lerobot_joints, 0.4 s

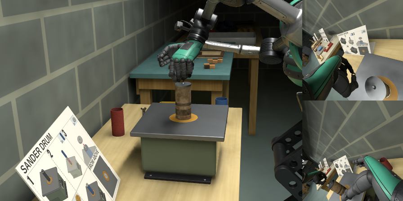R joints 33 54 -18 85 133 -64 9, 522 -227 337, -26 95 -18, 96 27 -1, 96, tips 15 -12 123, 21 106 124, 4 106 125, -13 107 122, -28 104 102. L joints 132 17 -119 108 95 -94 138, 448 72 311, 0 1 -100, -52 -85 0, 2, tips 19 -34 107, 18 -57 109, 7 -45 63, -10 -43 56, -22 -42 51. Torso joints 266. Base. Camera 237 1272 633, 24 -92 -30, -97 -24 -4
{"right_j1.pos": 33.3, "right_j2.pos": 54.3, "right_j3.pos": -18.2, "right_j4.pos": 84.7, "right_j5.pos": 132.8, "right_j6.pos": -64.1, "right_j7.pos": 8.8, "right_grip.pos": 100, "right_thumb_x.pos": 15.1, "right_thumb_y.pos": -12.1, "right_thumb_z.pos": 123.1, "right_index_x.pos": 21.1, "right_index_y.pos": 105.7, "right_index_z.pos": 124.2, "right_middle_x.pos": 4.0, "right_middle_y.pos": 106.4, "right_middle_z.pos": 125.3, "right_ring_x.pos": -12.5, "right_ring_y.pos": 106.8, "right_ring_z.pos": 121.6, "right_little_x.pos": -28.1, "right_little_y.pos": 104.4, "right_little_z.pos": 102.2, "left_j1.pos": 131.9, "left_j2.pos": 16.7, "left_j3.pos": -118.7, "left_j4.pos": 107.7, "left_j5.pos": 94.8, "left_j6.pos": -94.1, "left_j7.pos": 138.4, "left_grip.pos": 2, "left_thumb_x.pos": 19.3, "left_thumb_y.pos": -33.8, "left_thumb_z.pos": 106.5, "left_index_x.pos": 18.3, "left_index_y.pos": -57.0, "left_index_z.pos": 108.7, "left_middle_x.pos": 6.5, "left_middle_y.pos": -44.7, "left_middle_z.pos": 62.9, "left_ring_x.pos": -10.2, "left_ring_y.pos": -42.9, "left_ring_z.pos": 56.0, "left_little_x.pos": -21.9, "left_little_y.pos": -41.7, "left_little_z.pos": 51.1, "t1.pos": 265.7, "forward.pos": 0.0, "left.pos": 0.0, "turn_left.pos": 0.0}

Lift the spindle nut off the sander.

{"right_j1.pos": 33.3, "right_j2.pos": 54.3, "right_j3.pos": -18.2, "right_j4.pos": 84.7, "right_j5.pos": 132.8, "right_j6.pos": -64.2, "right_j7.pos": 8.9, "right_grip.pos": 100, "right_thumb_x.pos": 14.9, "right_thumb_y.pos": -12.0, "right_thumb_z.pos": 123.1, "right_index_x.pos": 21.1, "right_index_y.pos": 105.6, "right_index_z.pos": 124.3, "right_middle_x.pos": 3.9, "right_middle_y.pos": 106.3, "right_middle_z.pos": 125.3, "right_ring_x.pos": -12.6, "right_ring_y.pos": 106.7, "right_ring_z.pos": 121.6, "right_little_x.pos": -28.2, "right_little_y.pos": 104.3, "right_little_z.pos": 102.2, "left_j1.pos": 133.9, "left_j2.pos": 28.0, "left_j3.pos": -124.9, "left_j4.pos": 120.9, "left_j5.pos": 81.7, "left_j6.pos": -83.7, "left_j7.pos": 127.9, "left_grip.pos": 0, "left_thumb_x.pos": 18.3, "left_thumb_y.pos": -42.8, "left_thumb_z.pos": 101.5, "left_index_x.pos": 20.3, "left_index_y.pos": -48.0, "left_index_z.pos": 102.7, "left_middle_x.pos": 6.5, "left_middle_y.pos": -44.8, "left_middle_z.pos": 62.8, "left_ring_x.pos": -10.6, "left_ring_y.pos": -42.5, "left_ring_z.pos": 55.6, "left_little_x.pos": -21.5, "left_little_y.pos": -41.7, "left_little_z.pos": 51.1, "t1.pos": 265.4, "forward.pos": -0.1, "left.pos": 0.0, "turn_left.pos": 0.0}
